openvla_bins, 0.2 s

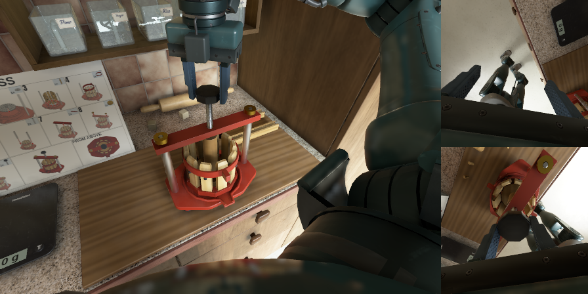R -24 -101 391, 0 71 71, 96 20 -20, 51. L -377 156 78, 0 71 70, 21 -69 70, 110. Base. Head -38 45. Camera 1410, 0 -71 -70

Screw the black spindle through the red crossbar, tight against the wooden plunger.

127 128 128 127 187 187 112 128 128 128 128 128 128 255 128 128 128 128 128
